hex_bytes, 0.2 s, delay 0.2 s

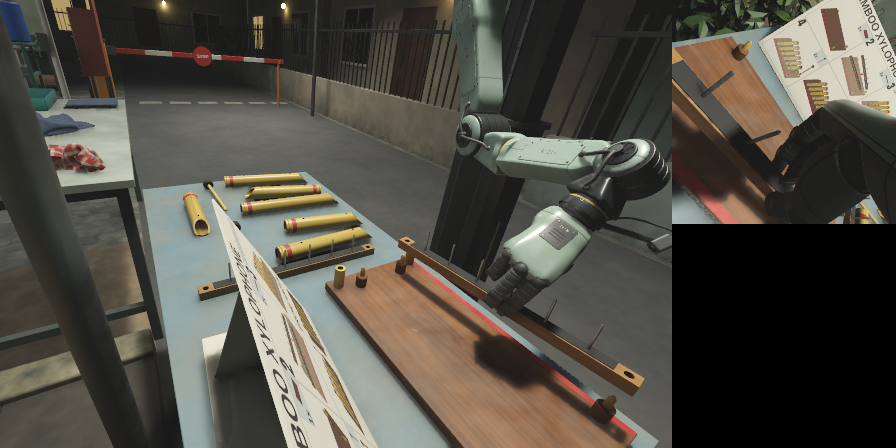R 320 348 420, -15 95 27, -79 5 -61, 19, tips 20 36 149, 30 74 150, 8 73 150, -14 51 68. Base. Camera 463, 4 48 88, 100 -9 0

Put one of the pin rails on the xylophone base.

8148128447DA7E67EEF70800800800800800800800800800800800800800800800
